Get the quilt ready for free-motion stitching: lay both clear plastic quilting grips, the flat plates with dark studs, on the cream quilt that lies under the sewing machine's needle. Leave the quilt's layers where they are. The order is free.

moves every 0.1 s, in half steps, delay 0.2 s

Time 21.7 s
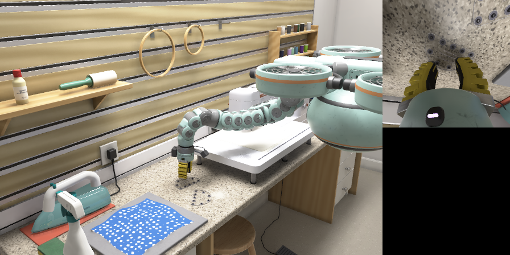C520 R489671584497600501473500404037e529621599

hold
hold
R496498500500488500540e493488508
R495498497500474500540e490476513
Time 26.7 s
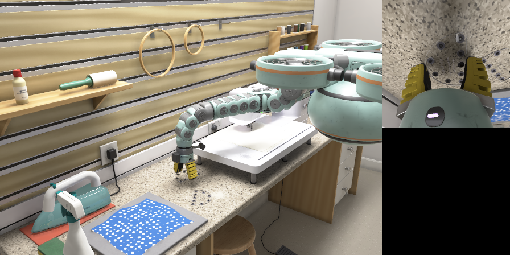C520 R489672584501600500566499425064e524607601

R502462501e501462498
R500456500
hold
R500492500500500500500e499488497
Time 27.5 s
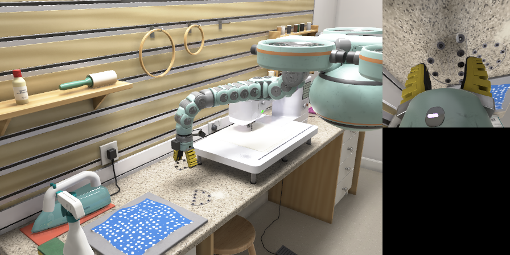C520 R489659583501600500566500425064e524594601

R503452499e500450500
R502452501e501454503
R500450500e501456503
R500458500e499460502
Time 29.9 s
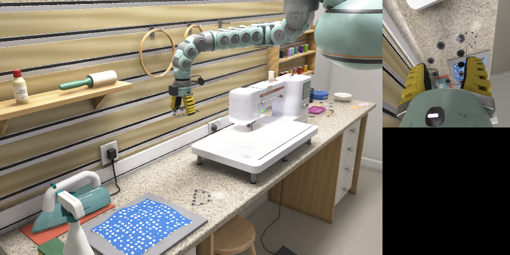C520 R489604584500600500566500425064e524539601

R500456500e500458500
R500454500e502460501
R500458500e500458500
R500460500e499456497
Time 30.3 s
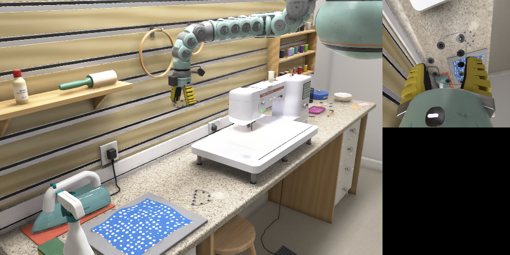C520 R489595584500600500566500425064e524529601

R500462500e498456499
R500468500e498462499
R500476500e501476498
R501484498e500484500
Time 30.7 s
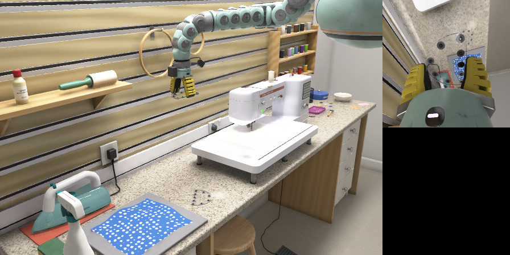C520 R489586584500600500566500425064e524521601

R503490499e501492503
hold
R499498502
hold
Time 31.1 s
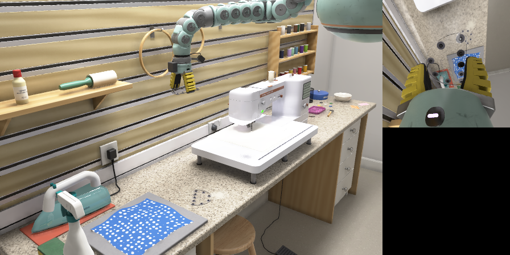C520 R489583583500600500566500425064e524517601

hold
hold
Re502512501
Re504522500
Re508526498
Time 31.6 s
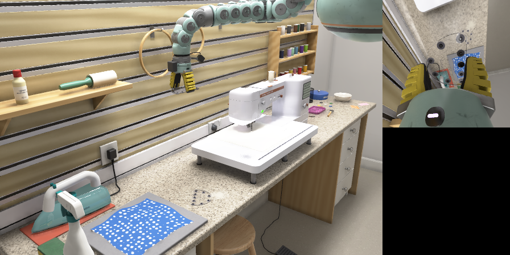C520 R489583584500600500566500425064e524517601

hold
Re507510497
hold
hold
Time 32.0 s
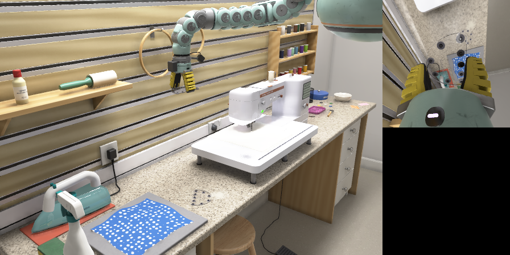C520 R489583584500600500566500425064e525521600

hold
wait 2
Re502510497
Re507518492
Re509524489
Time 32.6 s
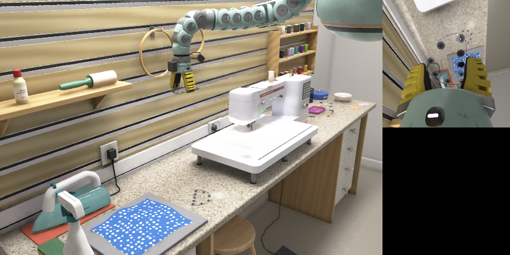C520 R489582584500600500566500425064e526521600

Re507522488
R500500500e505520487
Re505518487
Re505520484
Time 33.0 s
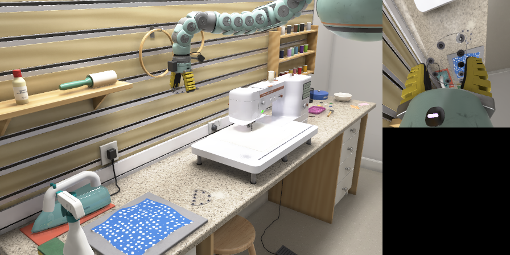C520 R489582583500600500566500425064e527525598

hold
R510508506
R528518515
R543526521500508500500
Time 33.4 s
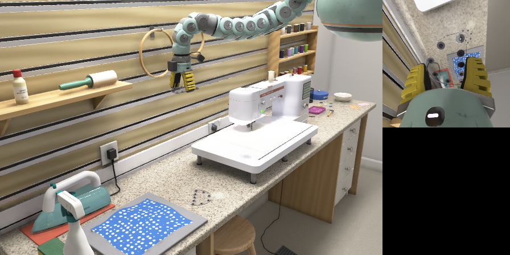C520 R489582584500600500566500425064e528529596

R547528526500520500500
R546528525500532500500
R540526522501538498500
R535520516501540498500
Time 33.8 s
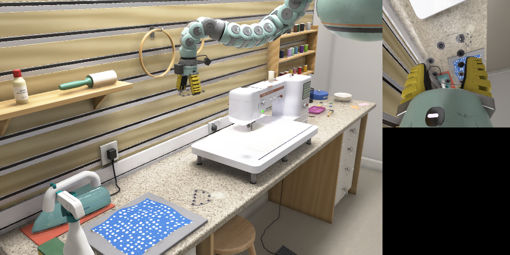C520 R496586587499600499562500421064e536536593

R527516516501540498500
R527516514500540500500
R525516513502540501500
R525516513500542500500
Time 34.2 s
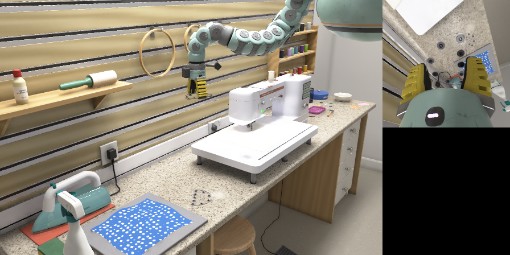C520 R503591591500600499538499408064e544541588

R525516513501540498500
R524514514500540500500
R527516514500540500500
R527516514500542500500
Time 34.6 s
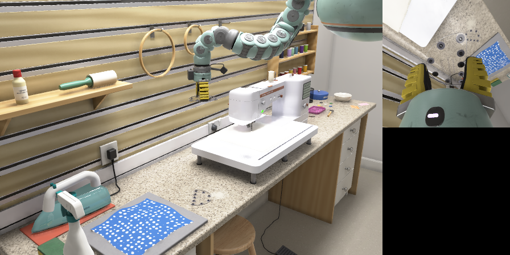C520 R508594594500600500511500401064e548544585

R525514513500542500500
R525516513500540500500
R527518514501540498500
R527516514501540498500
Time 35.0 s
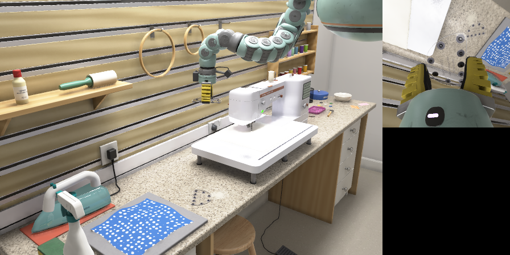C520 R514597596499600500482500402064e552547584

R524514514500540500500
R525514513500540500500
R527516514500540500500
R527516514500540500500
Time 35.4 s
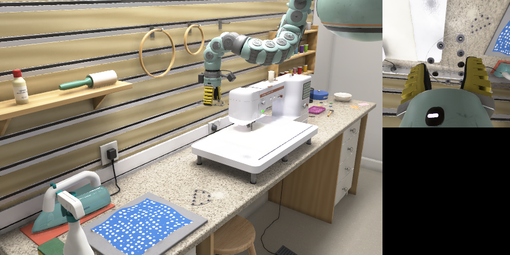C520 R519600599500600500455500411064e556549583

R524516514500540500500
R523514512500540500500
R525516513500540500500
R528516512500540500500
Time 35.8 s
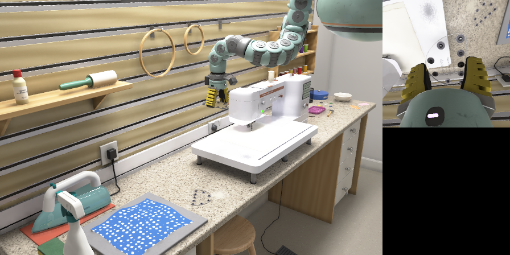C520 R524603602500600500432500427064e560551583

R527514514500542500500e520516502
R525514513500542500500
R526516515500540500500
R527516514500540500500
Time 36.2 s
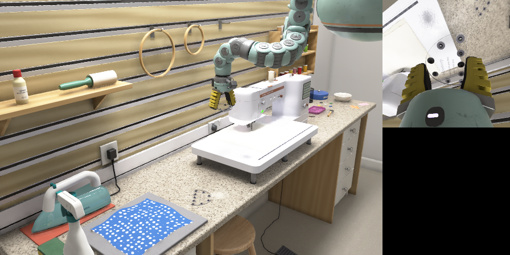C520 R530606604500600500414500449064e564553582

R527516514500540500500
R525514513500540500500e517514506
R524514514500540500500e519516507
R524514514500540500500
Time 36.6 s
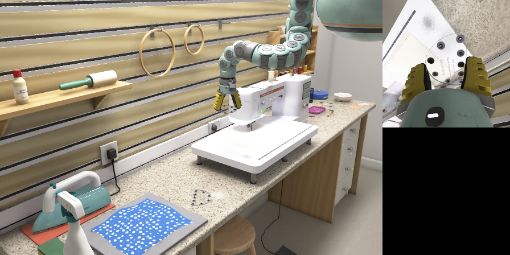C520 R535610607500600500403500475064e567555583

R525516513500540500500
R527516514500542500500
R527516514500542500500e520514505
R527516514500540500500
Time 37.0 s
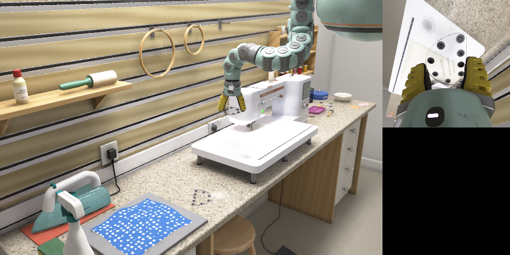C520 R540613610500600500400500503064e570557584

R527516514500540500500
R527514514500540500500
R526514515500540500500e515510507
R529518517500540500500e521514508
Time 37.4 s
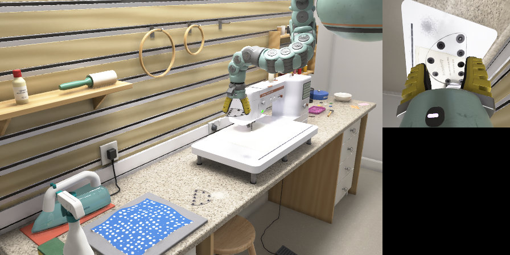C520 R545616613500600500405500532064e574559584

R537522520500540500500e521514508
R549530527500534500500
R563538538500522500500
R577548551501510498500
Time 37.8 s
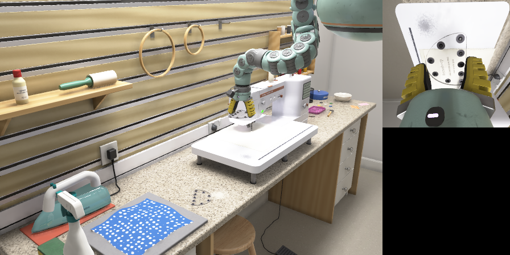C520 R551620616500600500418500557064e577561586

R584554558503504499500
R581554563
R579552566
R573550572
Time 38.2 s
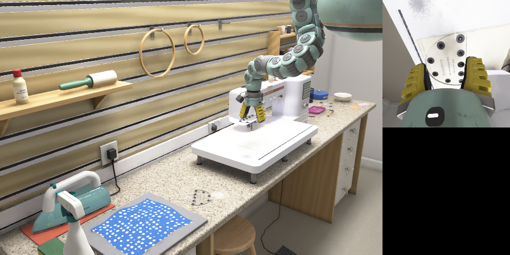C520 R566629625500600500424500566064e583567590

R571552575
R563554570
R554552565
R541550548
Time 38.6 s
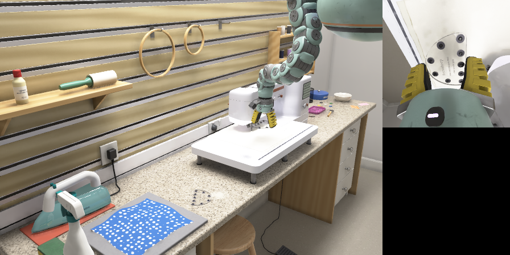C520 R580640638500600499424500565064e589576600

R529548534
R515540518
R506530506
R501518503
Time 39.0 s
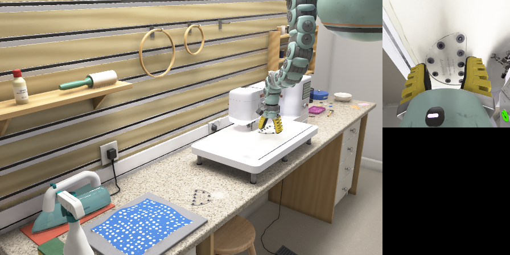C520 R590651649500600500425500566064e594582612

hold
R498502499
hold
hold
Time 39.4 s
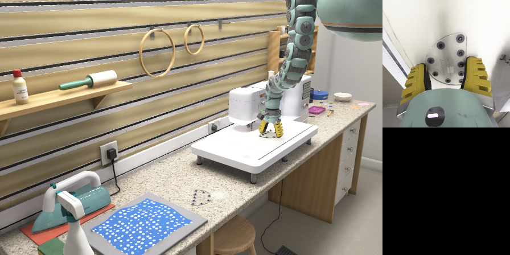C520 R590656650500600500425500566064e595583615

R500500500500500500511
hold
hold
hold
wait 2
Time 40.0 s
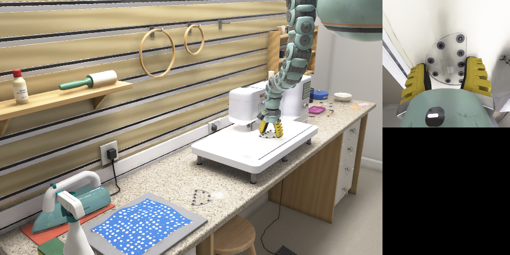C520 R590656650500600500425500566064e595583614

hold
hold
R495480497
R488460488
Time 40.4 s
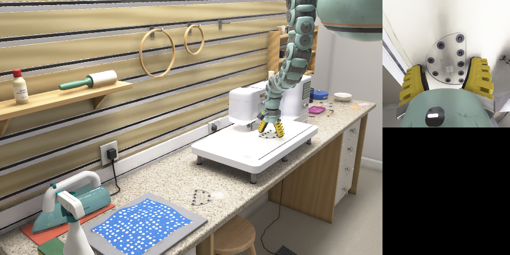C520 R590656650500600500425500566073e595583614

R470446468
R455444447
R437444427498498499500
R431450421497496501500
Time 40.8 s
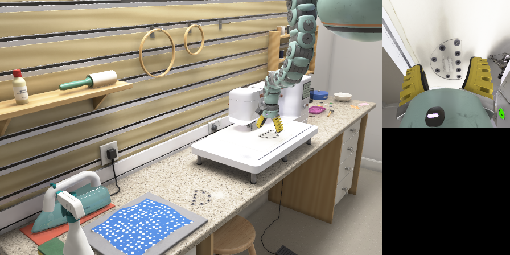C520 R588649647500600501425499566073e593581609

R428454415496490502500
R427458412496486502514
R427458412495482501500
R425460411493482503500
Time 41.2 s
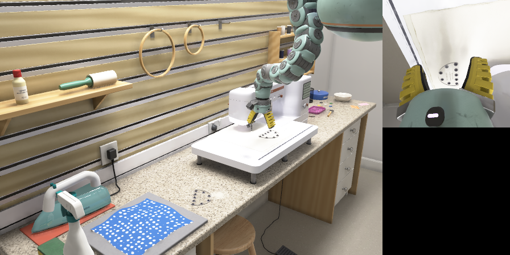C520 R575638632499600500422499563073e586573595

R425458411493480503500e492462458
R427458407493480503500e501476468
R426456409493480503500e498484476
R425456411493480503500e489488479
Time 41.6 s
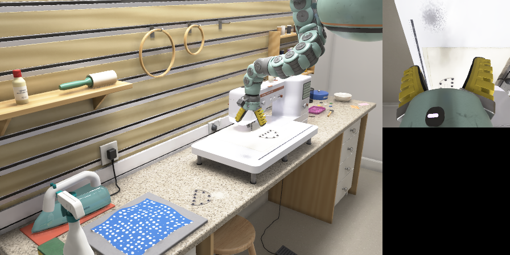C520 R559629613498600496414500551081e583564585

R424456413493480503500e476488481
R424456413493482503500e464482478
R425454411492482502500
R427456412493480503500
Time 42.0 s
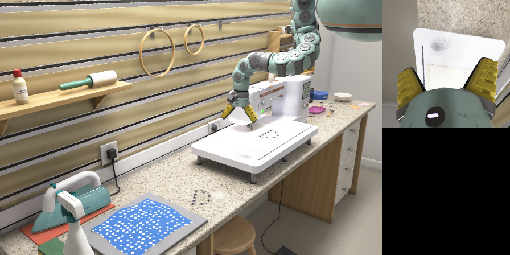C520 R544620596497600492408500539087e581561580

R426456414493480503500
R426456414493480503500
R426454414492480502500
R426454414493480500500e431474498
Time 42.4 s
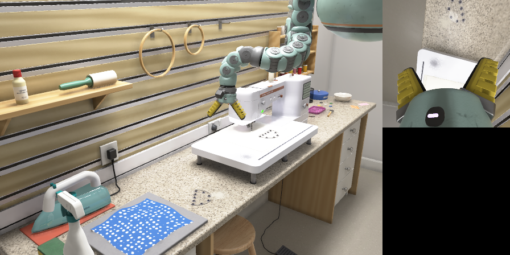C520 R529611578497599488404500527087e571556575

R428456417495484501500
R431458421495488501500
R439462431e425464516
R447466440497496501500e428466515
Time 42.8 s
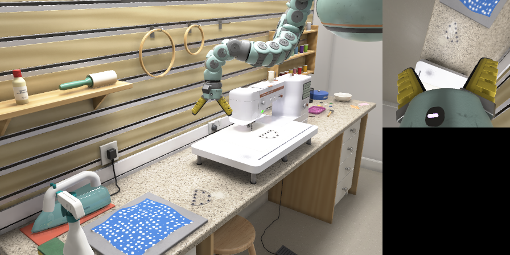C520 R516604563498599485401500515087e558550574

R458472449
R466478459
R478484475
hold
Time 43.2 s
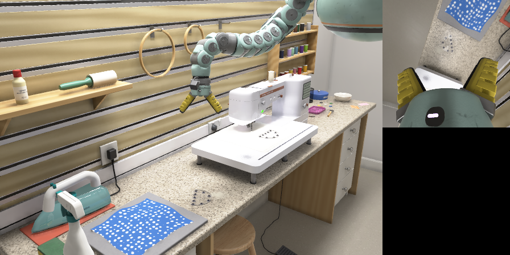C520 R506598551499599484401500512087e543543577

hold
hold
hold
R500502500
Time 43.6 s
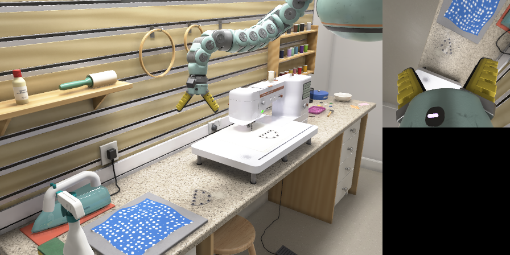C520 R503596548498599483401500512087e538539578

R500506500e503508499
R500514500e503516499
R500524500e500524500
R500532500e500532500
R500540500e500540500
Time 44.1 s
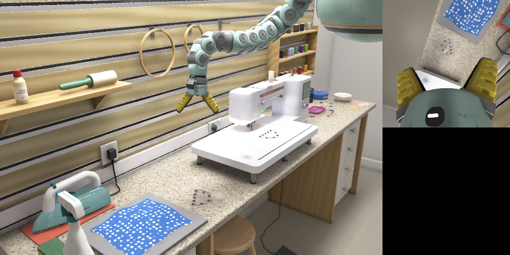C520 R503597548498599483401500512087e538541578

R500550500e500546500
R498552499e499544502
R500548500e499542502
R502544501e501542503
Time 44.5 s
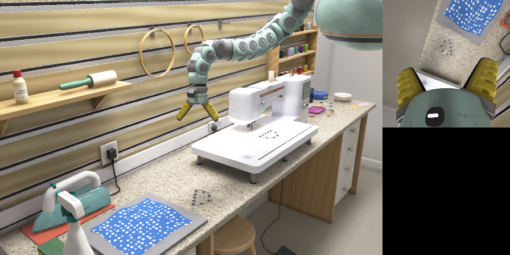C520 R503605548498599483401500512087e538548578

R502544501e502546501
R500546500e500548500
R500548500e501550498
R500548500e500548500
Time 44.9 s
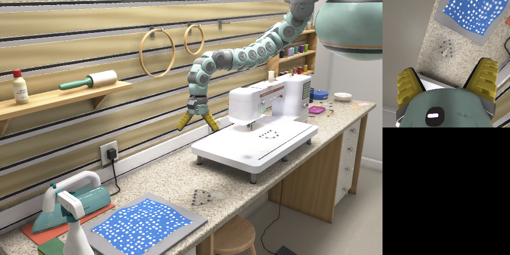C520 R503615548498599483401500512087e538557578

R500548500e502548501
R500548500e502548501
R500550500e502548501
R500546500e502546501
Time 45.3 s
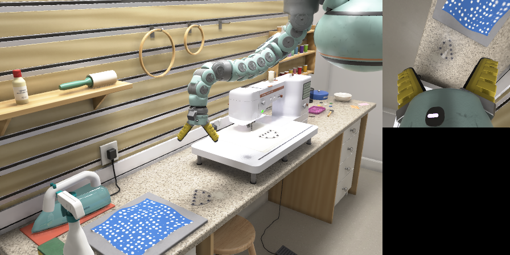C520 R503624548498599483401500512087e538567578

R500546500e502546501
R500548500e502548501
R500550500e501550498
R500544500e503546499
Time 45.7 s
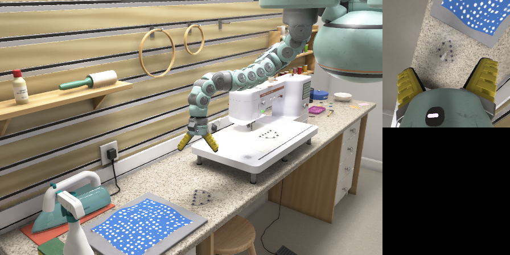C520 R503634548498599483401500512087e538576578

R500544500e502544501
R500546500e502546501
R500546500e502548501
R500546500e502548501
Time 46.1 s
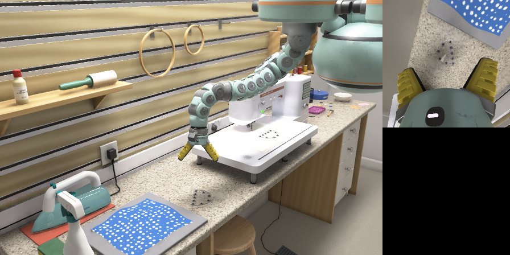C520 R503643548498599483401500512087e538586578

R500550500e500550500
R500550500e500550500
R501550498e500550500
R500550500e500548500
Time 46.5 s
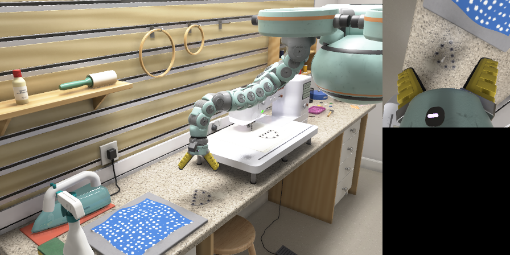C520 R503653548498599483401500512087e538596578

R500546500e502546501
R500540500e503544499
R500532500e503542499
R500524500e503530499
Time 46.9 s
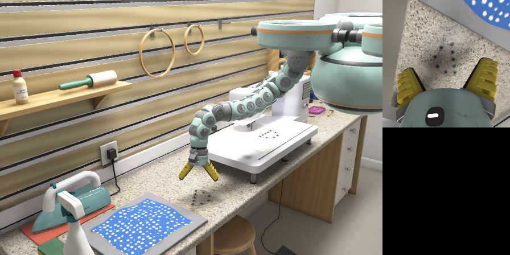C520 R503663548498599483401500512087e538605578

R498514499e500516500
hold
hold
hold
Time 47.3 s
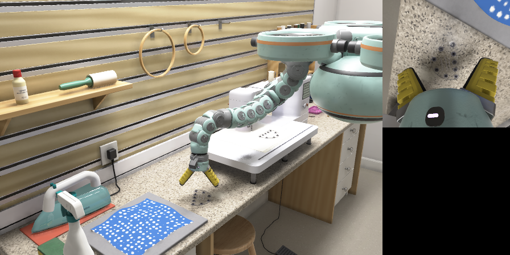C520 R503668548498599483401500512087e538612578

hold
R508520502500500500493
R515540507
R519554507500498500500
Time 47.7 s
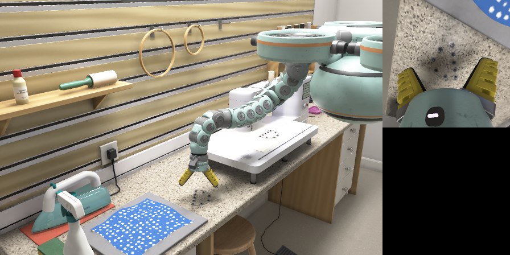C520 R503668548498599483401500512087e538612578

R513554505
R505546503
R502534501500500500477
R500518500
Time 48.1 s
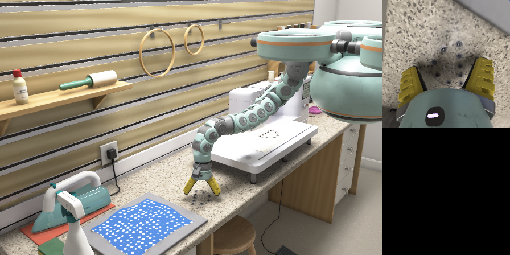C520 R506678549498599483401500511081e541617578

hold
R498504499
hold
hold
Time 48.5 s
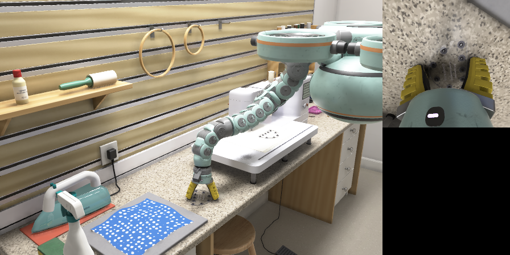C520 R506681549499599483401501511070e540618579

R502508501499500502500
hold
R500508500499500502495
R500508500
